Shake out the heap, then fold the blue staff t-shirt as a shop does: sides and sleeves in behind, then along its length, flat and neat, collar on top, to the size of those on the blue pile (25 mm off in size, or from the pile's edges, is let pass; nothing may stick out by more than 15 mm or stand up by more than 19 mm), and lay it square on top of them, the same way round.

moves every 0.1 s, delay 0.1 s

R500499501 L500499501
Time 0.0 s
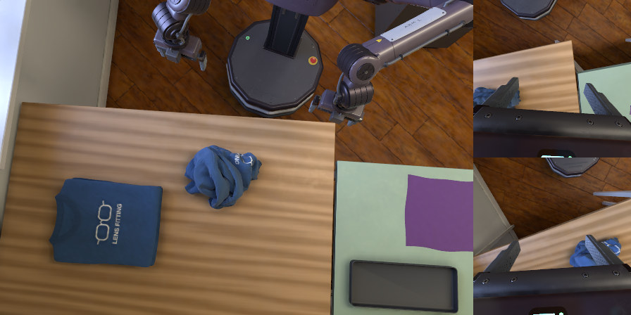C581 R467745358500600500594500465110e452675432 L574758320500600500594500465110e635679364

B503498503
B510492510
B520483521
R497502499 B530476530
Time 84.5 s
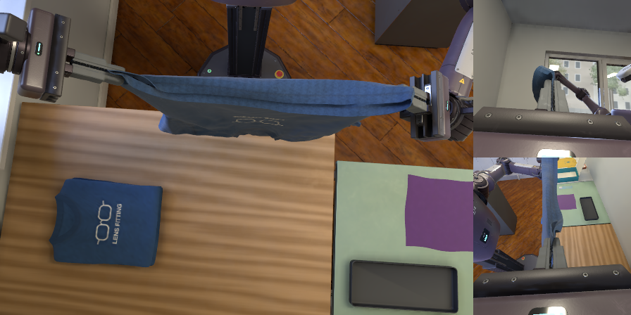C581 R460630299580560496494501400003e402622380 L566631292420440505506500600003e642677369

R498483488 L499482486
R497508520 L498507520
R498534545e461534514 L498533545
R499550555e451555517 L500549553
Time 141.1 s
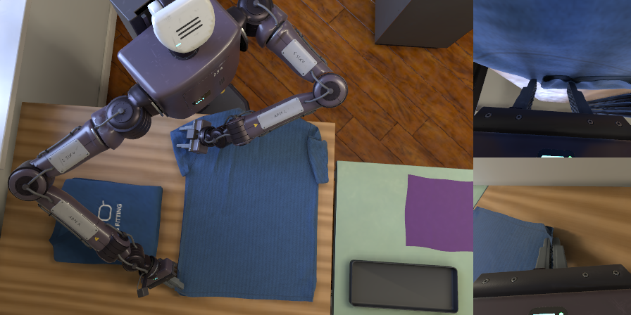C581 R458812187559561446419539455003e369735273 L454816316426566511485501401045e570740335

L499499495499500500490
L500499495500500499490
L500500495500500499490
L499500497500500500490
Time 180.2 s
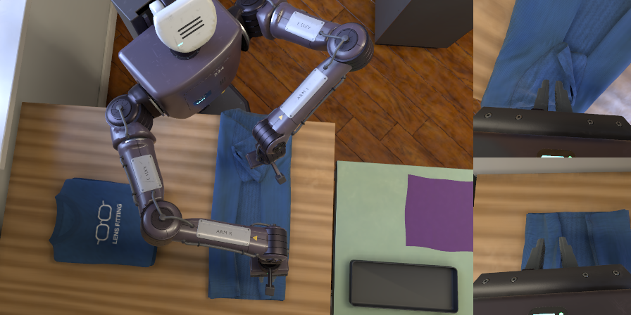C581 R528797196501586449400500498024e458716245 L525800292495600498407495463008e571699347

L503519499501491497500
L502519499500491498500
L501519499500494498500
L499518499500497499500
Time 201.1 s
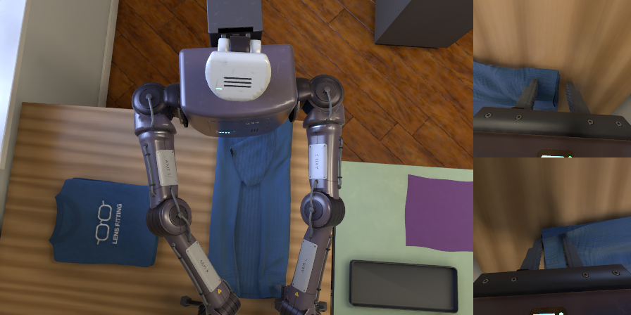C581 R487818183500600506507494600027e460728248 L538818180473596507493505400040e560734252

R500501508 L501500508
R499501507 L501500507
hold
hold
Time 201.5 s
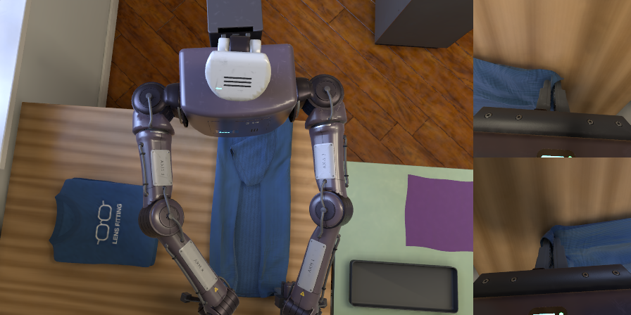C581 R487818185500600505507495600004e456726248 L538817182473596507493505400004e566732253

L500500504
hold
hold
hold
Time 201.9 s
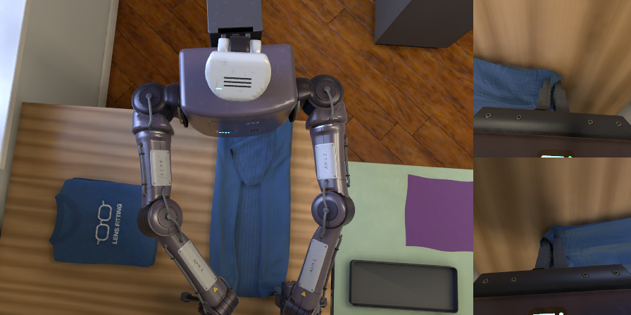C581 R487818186500600505506495600004e456726248 L538817182473596507493505400004e566732253

hold
R499496507498500499500 L500496508498500499500
R500490512496500498500 L501490513496500498500
R500482516494500497500 L502482517494500498500
R500476520492500497500 L501477520492500497500
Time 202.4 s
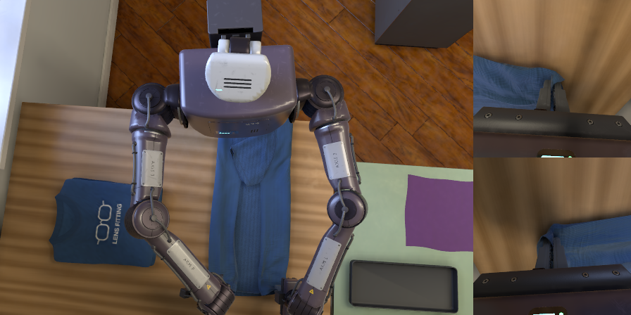C581 R487816189502600501506499600004e448723248 L539815185475597503494501400004e575729254

R501474521492500496500 L500475522492500496500
R501474521492500496500 L500475522492500496500
R501475521492500496500 L500475521492500497500
R501475521492499496500 L501476521492500497500
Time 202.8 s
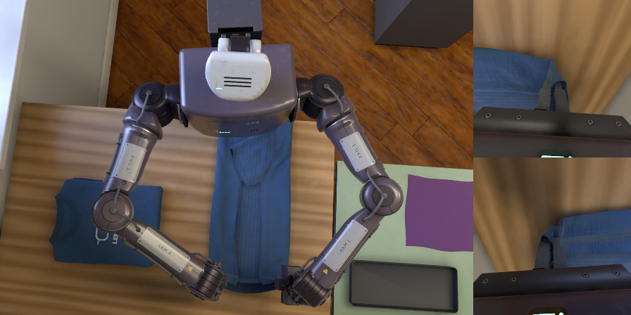C581 R487806196507599490507510599004e429716252 L539805193480598491494490401004e594723260

R501475521492499497500 L502476521492500496500
R501475521492500499500 L501476521492499496500
R501476521492501502500 L501476521491499497500
R502476521492501503500 L501476521491499497500e513487513
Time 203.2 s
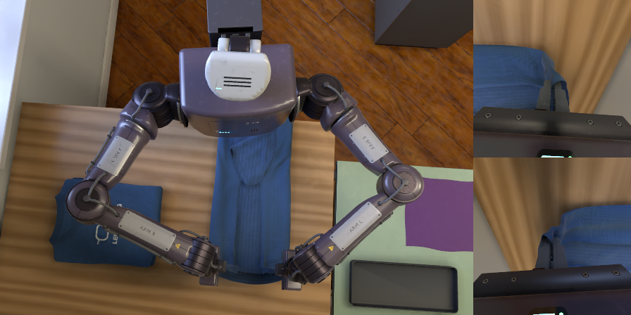C581 R488793206511596476507524597004e417711257 L540793203486596477494476403004e604718267

R502475521492501504500e501480507 L502475521492499497500e510481513
R502475521492501504500e507471509 L501476522492499497500e508483512
R502476521492502504500e510466512 L501476522492499497500e507485512
R501476522492502504500e513464514 L501476522492499497500e505480513
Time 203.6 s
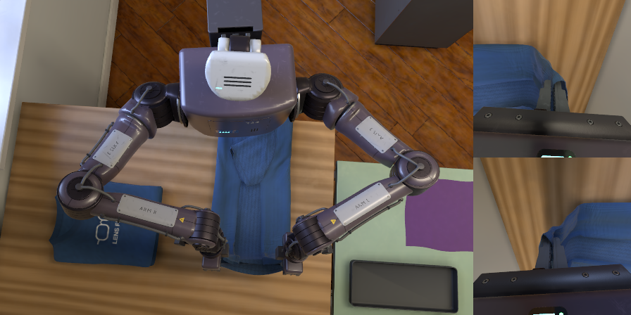C581 R489782215505593463507536593004e417702261 L540783212490593464494463407004e609711273

R501476522493501505500e514465516 L502476521492498497500e502473515
R501476521493501504500e515469516 L501476521492498497500e501475515
R500481518494501503500e513474515 L501480518493499498500e500481514
R500486513495501502500e510482511 L500486513495500498500e498483511
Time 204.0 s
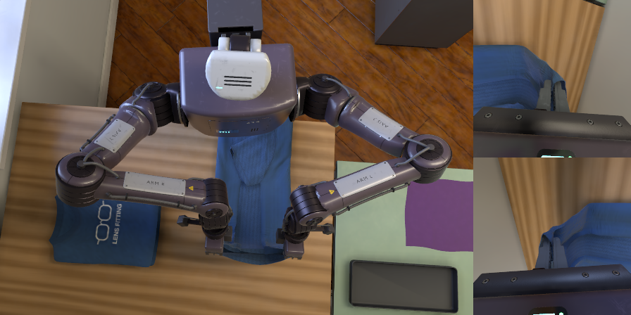C581 R489773223499589454506546588004e422686269 L541773220495588454495453412004e611701280

R500493507 L500493506498500499500e497489506
hold
R500500500500500501500 L499499500
R500499500
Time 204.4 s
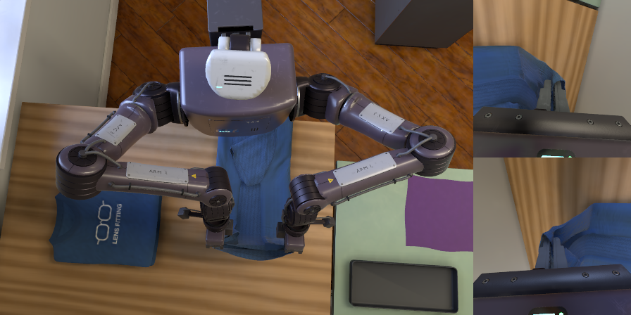C581 R489770227497587450506550586004e424682272 L541769223496587450494450414004e611696284

hold
hold
hold
L499500500
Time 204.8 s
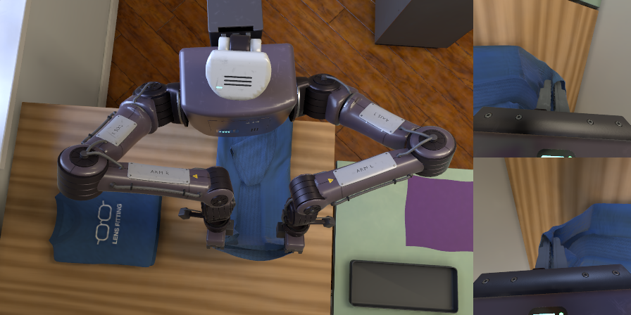C581 R490769227496587450506550586004e425681272 L541769223496587450494450414004e611696284

R500500499 L499500498
hold
L499499501
R500499501
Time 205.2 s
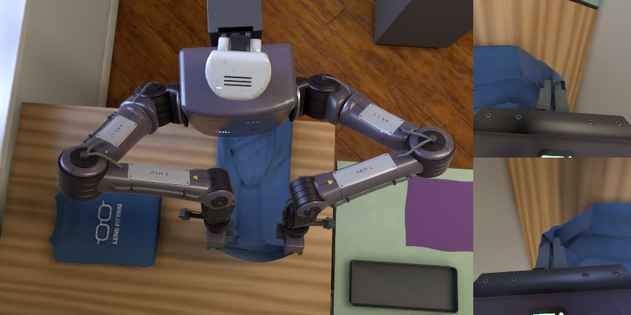C581 R490770226496587450506550586004e425681272 L541770223496587450494450414004e611696284

hold
hold
hold
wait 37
B495501500
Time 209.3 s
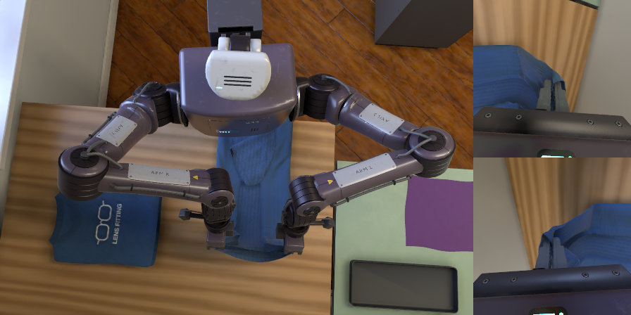C581 R490770226496587450506550586004e425681272 L541769223496587450494450414004e611696284

B484502500
B469503500
B457504500
B448506500
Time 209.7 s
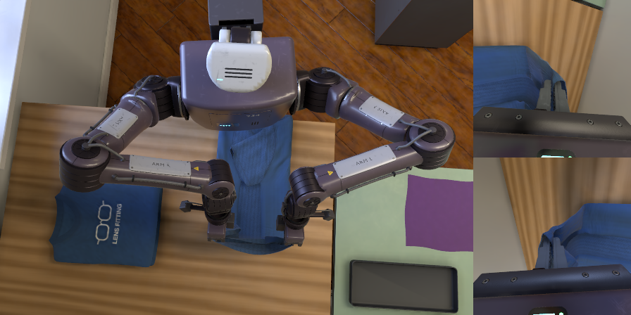C581 R490770234496587451506550587004e426681279 L542770231496587451494450413004e611695291

B443507501
B442506501
B446506500
B454505500
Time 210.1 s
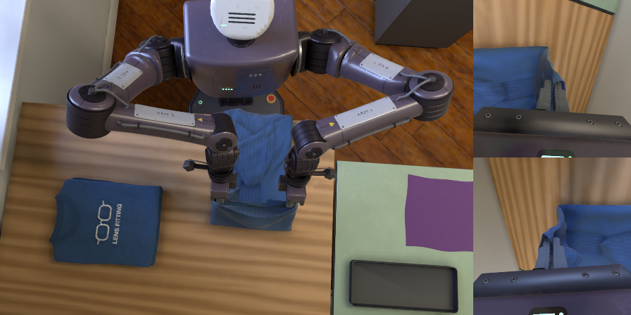C581 R492769261496586450506550586004e427681304 L544769258496586450494450414004e613695316

B465504500
B478502500
B492501500
hold
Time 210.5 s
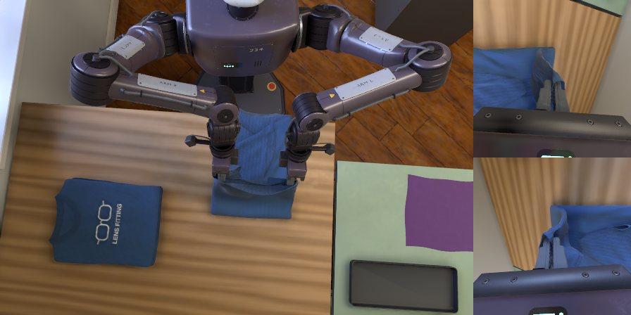C581 R493769275496586450506551586004e429682320 L544769272496586450494450414004e614696332

hold
hold
hold
hold
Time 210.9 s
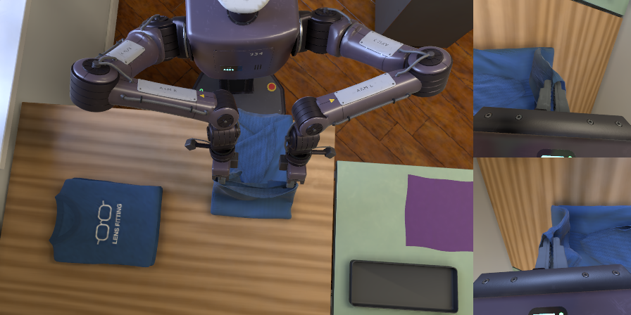C581 R493770273496587450506550587004e429682320 L544770270496587450494450413004e614696332

hold
hold
hold
hold
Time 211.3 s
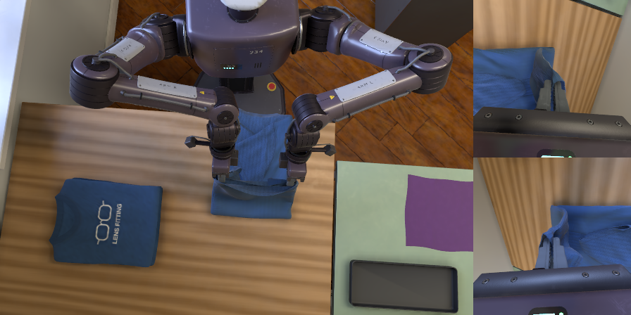C581 R493770274496586450506550586004e429681320 L544769271496587450494450414004e614696332

hold
hold
hold
hold
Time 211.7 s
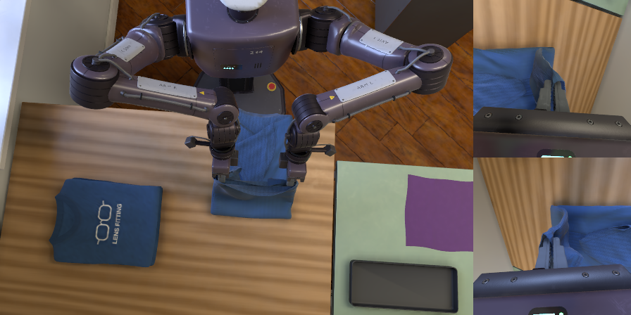C581 R493770274496586450506550586004e429681320 L544769271496587450494450414004e614696332

hold
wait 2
R499499500 L499499500 B499500500
R499499499 L499499499 B498501500
R499499498 L499499499 B497501499
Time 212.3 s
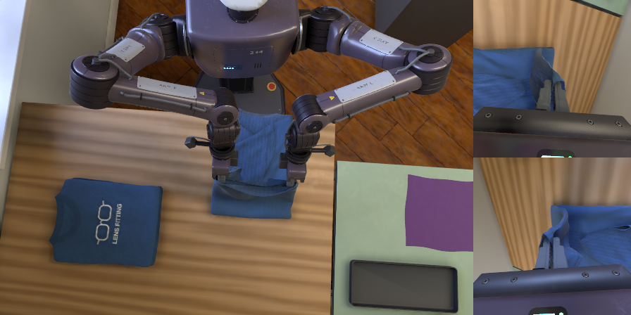C581 R493770274496587450506550586004e429681320 L544769271496587450494450414004e614696332

R500499498 L500499498 B497501499
R499500497 L500499497 B496501499
R499500496 L499499496 B495502499
R499499495 L499499495 B494502498
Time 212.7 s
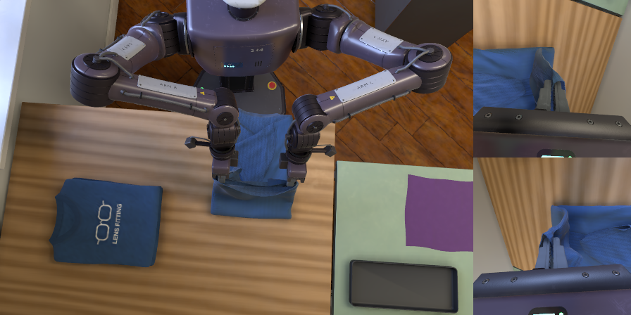C581 R493770274496587450506550586004e429682321 L544769271496587450494450414004e614696333

R499499494500499500500 L499499495 B493502498
R499499493 L499499494500499500500 B492503498
R498499493 L499499494 B492503498
R499499492 L499500493 B491503498
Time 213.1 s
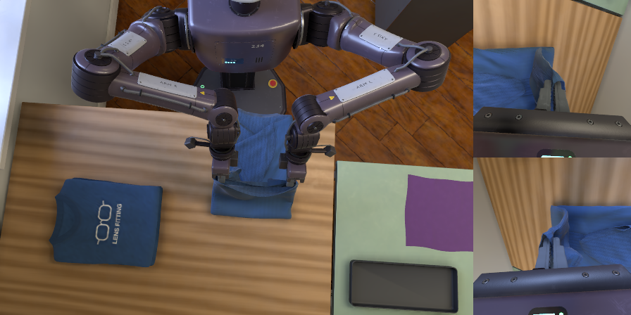C581 R493770274496587450506550587004e429683324 L544769271496587450494450413004e613696334

R499499491 L499500491499499500500 B490503498
R499499491499499500500 L499499491 B490504497
R499499490 L499498491 B489504497
R499500489 L499499491 B488504497
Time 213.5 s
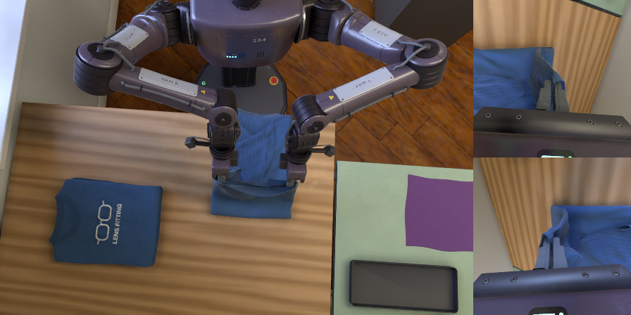C581 R493770274496586450506550586004e429684328 L544769271496586450494450414004e612696336

R498499489 L499499490 B488504497
R498498488500499500500 L498499489500499500500 B488504497
R498499487e502501498 L498499488 B487504497
R498500487 L498499488 B486505497
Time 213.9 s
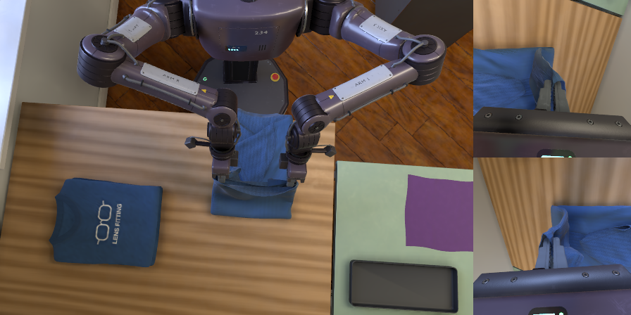C581 R493769274496587450506550586004e430685333 L544769271496587450494450414004e611697338

R499499487499499500500 L498499488499499500500 B486505497
R500499486 L499499488e491499494 B485505496
R499499486 L499499487e491498495 B485505496
R498499486500499500500 L498499487 B485505496
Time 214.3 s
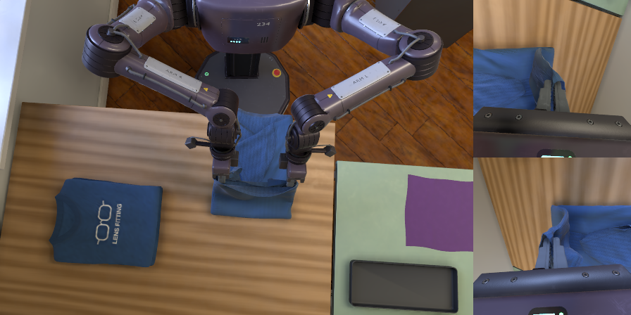C581 R493770274496586450506550586004e433686340 L544770271496587450494450414004e610696341

R498499485 L498499487500499500500 B485505496
R498499484 L499499486 B484505496
R498499485 L499499486 B484505496
R498499486499499500500 L499499486499499500500 B484506496
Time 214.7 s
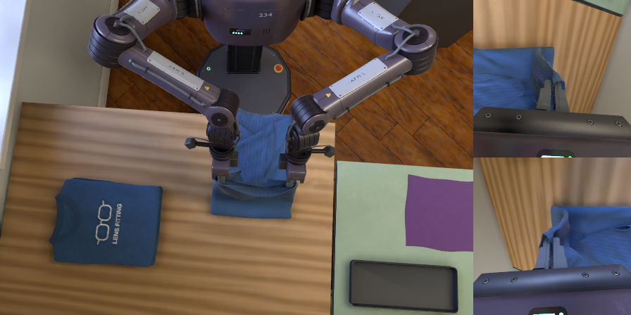C581 R493770274496587450506550586004e435687346 L544770271496587450494450413004e608696345

R498499485 L498499486 B484506496
R499499484500499500500 L498499486 B484505496
R499499484e508502495 L499499486500499500500 B484505496
R498499485 L498499487 B485506496
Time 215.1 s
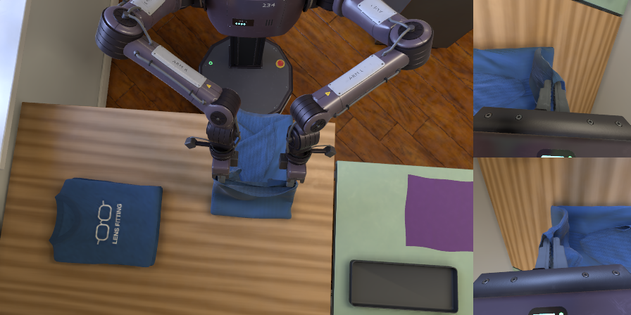C581 R493770274496587450506550586004e438689352 L544770271496587450494450414004e606697348

R498498486499499500500 L499499487499499500500 B485506496
R499499485 L499499486 B484505497
R498500485 L499499486 B484505497
R498499486500499500500 L498499487500499500500 B485505496
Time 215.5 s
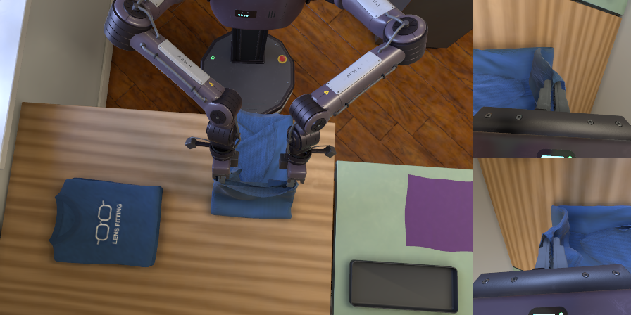C581 R493770274496586450506550586004e443690358 L544770270496586450494450414004e604698352

R499498486 L498499488 B485505496
R498500486 L499499487 B485505496
R498499487 L499499488499499500500 B486505496
R499498487499499500500 L499499488 B487505496
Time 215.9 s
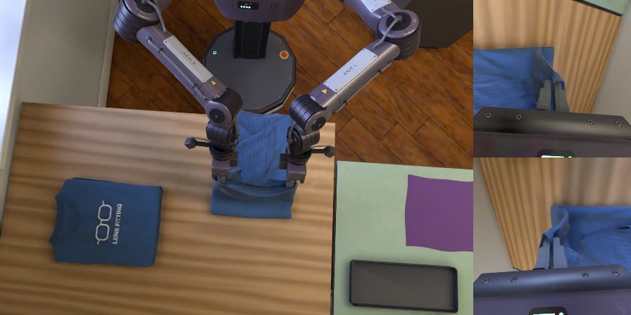C581 R493770274496587450506550586004e447692363 L544769271496587450494450414004e601699356

R499499487 L499499489e486501495 B487505497
R499500488 L499499489500499500500 B487504497
R499499489 L499498490 B487504497
R498499490500499500500 L499499491 B488504497
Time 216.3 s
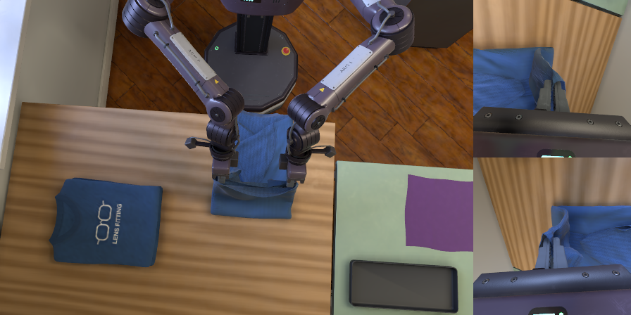C581 R493770274496586450506550586004e452694368 L544769270496587450494450414004e598700359

R498499490 L499499491 B489504497
R499499490 L499499491 B490503498
R500499491 L499499491500499500500 B490503498
R499499492499499500500 L499499492 B491503498
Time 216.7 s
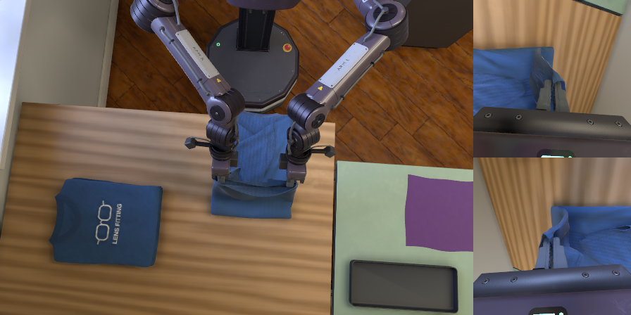C581 R493770274496587450506550586004e456696371 L544769270496587450494450414004e595701362

R499499493 L499499494 B491503497
R499499494 L500499495499500500500 B492503498
R499499495 L500499495 B493503498
R499499495 L500499496 B494502499
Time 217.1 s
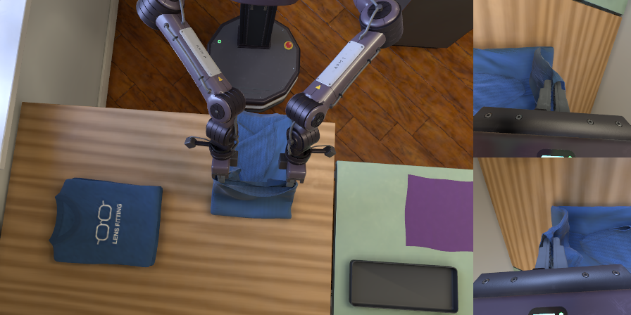C581 R493770274496586450506551586004e459697375 L544769271496586450494450414004e593702364

R499500495 L500500496 B495502499
R499499496 L499499497500499500500 B495502499
R499499498500499500500 L500499498 B496501499
R500499500 L500499500 B497501499
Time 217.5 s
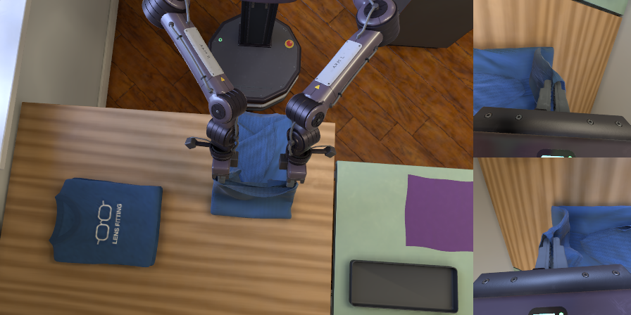C581 R493770274496586450506550586004e462699376 L544769270496587450494450414004e591703366

R500498500 L500499500
R500499500 B499500499
hold
hold
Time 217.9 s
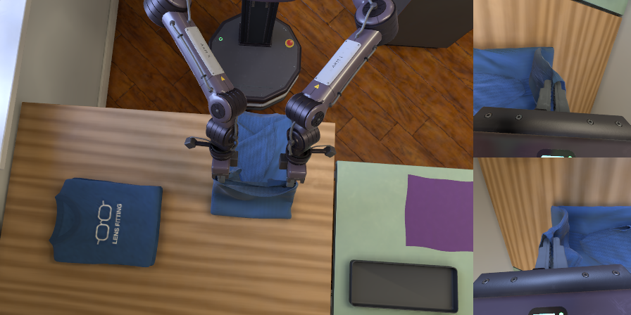C581 R493770274496587450506550586004e463699377 L544770270496587450494450414004e590703366

hold
hold
L500499501
L500499501
hold
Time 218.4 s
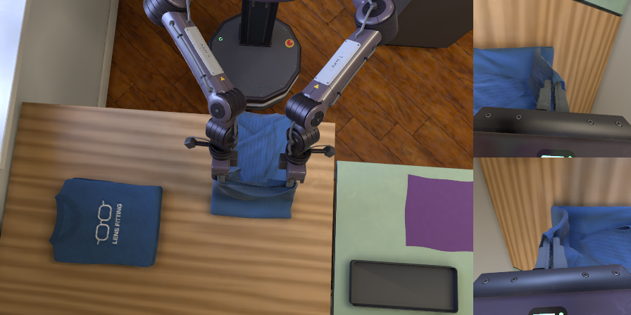C581 R493770274496586450506550586004e463699377 L544769270496587450494450414004e590703366

hold
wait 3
R500499508499500500500 L501499508499500500500
R501498515498500500500 L501499515498500500500
R501497523497500500500 L502498523497500500500
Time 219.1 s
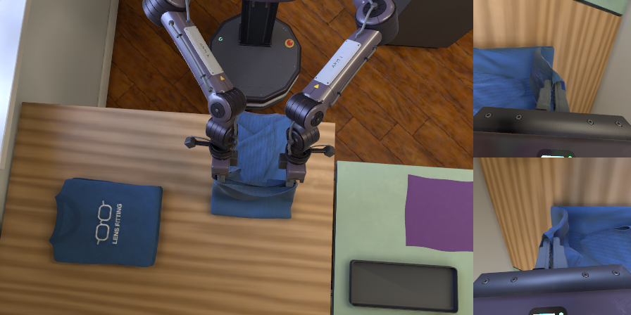C581 R493770275496586450506551586004e462699377 L544770271496586450494450414004e592703367

R501498528497500500500 L503497528497500500500
R502498529497500500500 L503498529497500500500
R502499528497500500500 L502499527496500500500
R501500526497500500500e486494510 L502500526496500500500
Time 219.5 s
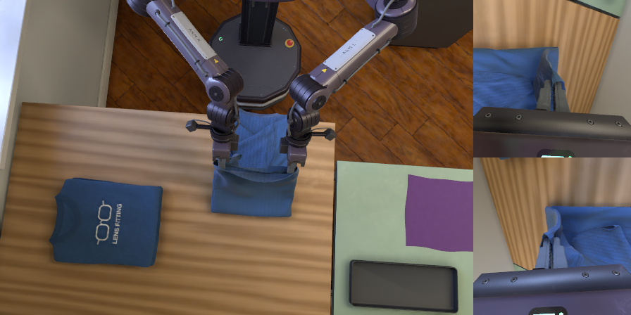C581 R493769284496584446506554584004e452695382 L545769281496584446494446416004e602700370

R501500526497500500500 L503500526497500500500
R502501525497500500500 L503501525497500500500e513496506
R502502524496500500500 L502503525497500501500e511496506
R501507524496500500500 L501507524497500501500e510501504
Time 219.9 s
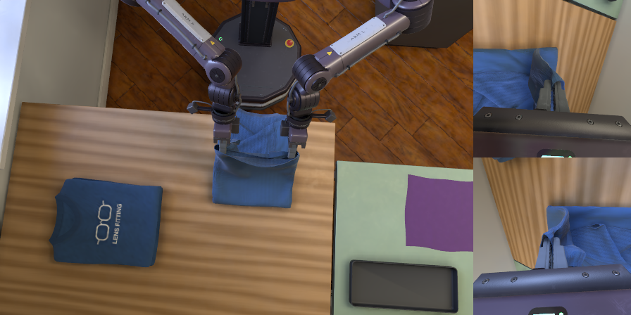C581 R494769296496581442506558581004e445692387 L546769292496581442494441419004e611699373

R501511524497500501500 L501511523496500500500
R501515523497500501500 L502515522496500500500
R502518522497500500500 L502519522497500500500
R502520521496500500500 L502520522497500500500
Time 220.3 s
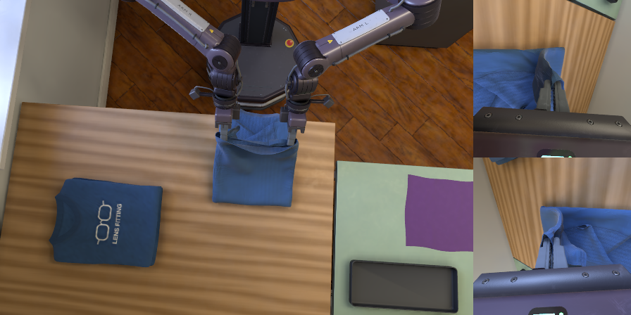C581 R495773306496578437505563578004e440692389 L546773302495578437495437423004e615700375

R502521521496500500500e500505496 L501520521496500500500
R501521520497500500500 L501520520496500500500
R501519519497500501500 L502519520497500500500
R502519519496500501500 L502519519497500500500
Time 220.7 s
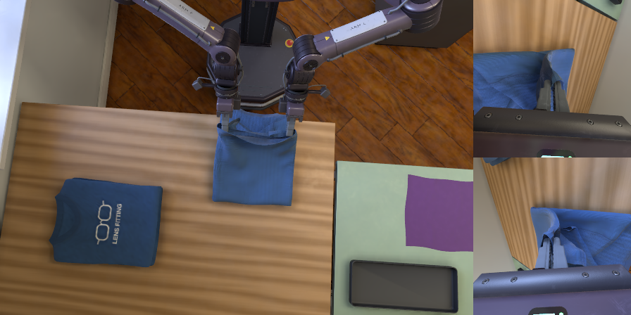C581 R495784316496574433505567574004e439694389 L547784313495574432495432427004e617703374

R502520519496500500500 L502520518496500500500e497507495
R501521518496500500500 L501521518496500500500e495508494
R500521516497500500500e503516490 L500521517497500500500e494510493
R501522515497500500500e500523488 L500522515497500500500e493512493
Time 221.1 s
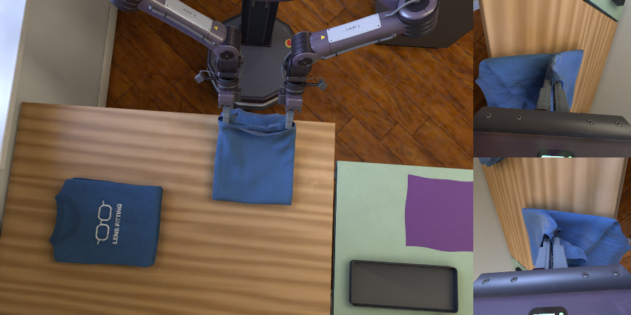C581 R496793324495570429505571570004e441698385 L548793320495570429495429430004e616706372

R501522514496500500500e503523488 L501523514496500500500e493513492
R501523513496500501500e507520488 L501523513496500500500e492515492
R501523511497500501500e504523489 L501522511497500500500e492515493
R501519508498500500500e500523493 L501519508498500500500e494512494
